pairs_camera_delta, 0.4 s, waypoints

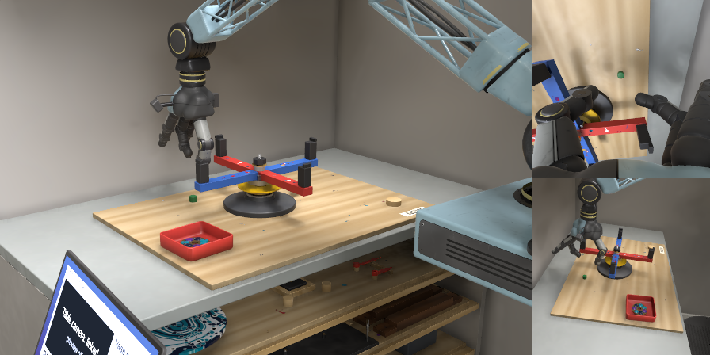R -171 -44 1647, -2 95 31, -48 -28 83, 60, tips 0 -52 176, 30 125 157, 0 32 161, -30 124 157. Camera 559, 0 -96 -29

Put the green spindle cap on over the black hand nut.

position x=-5 y=+50 z=+16 rotation rx=+0.0 ry=-2.0 rz=-0.6 grip=-26 thumb thumb_x=+0 thumb_y=+18 thumb_z=-18 index index_x=+0 index_y=-1 index_z=+0 middle middle_x=+0 middle_y=-10 middle_z=-1 ring ring_x=+0 ring_y=-1 ring_z=+1
